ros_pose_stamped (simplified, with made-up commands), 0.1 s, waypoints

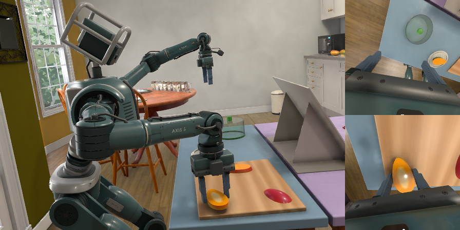R 360 -422 799, 0 0 -100, 100 8 0, 54. L 522 343 1040, 0 0 -100, 0 -100 0, 110. Base. Camera 207 -1222 1199, 7 98 -19, 99 -10 -11
right_pose: {position: {x: 0.3598, y: -0.4217, z: 0.7987}, orientation: {x: -0.678, y: -0.735, z: -0.002, w: 0.001}}
right_gripper: {position: 0.0536}
left_pose: {position: {x: 0.5219, y: 0.3432, z: 1.0397}, orientation: {x: 1.000, y: -0.001, z: 0.000, w: 0.002}}
left_gripper: {position: 0.1100}
base: {forward: 0.0000, left: 0.0000, turn_left: 0.000}

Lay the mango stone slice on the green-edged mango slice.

right_pose: {position: {x: 0.3644, y: -0.3982, z: 0.8277}, orientation: {x: -0.737, y: -0.676, z: -0.002, w: 0.000}}
right_gripper: {position: 0.0528}
left_pose: {position: {x: 0.5218, y: 0.3432, z: 1.0401}, orientation: {x: 1.000, y: 0.000, z: 0.000, w: 0.000}}
